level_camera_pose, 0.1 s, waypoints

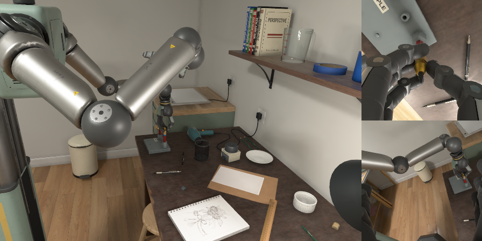R -50 166 944, -35 25 90, 89 38 24, 126, tips 0 -75 145, 23 74 147, 0 74 147, -23 74 147. L -72 619 1371, 1 100 0, 96 -1 -28, 10, tips 0 14 144, 23 0 145, 0 -15 147, -23 -3 145. Base. Camera 1520, 1 38 92, 100 -3 0
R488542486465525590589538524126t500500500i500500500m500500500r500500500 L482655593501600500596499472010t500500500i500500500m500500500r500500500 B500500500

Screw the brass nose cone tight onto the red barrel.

L482655593501600500593499465012t500501500i500499500m500499500r500499500
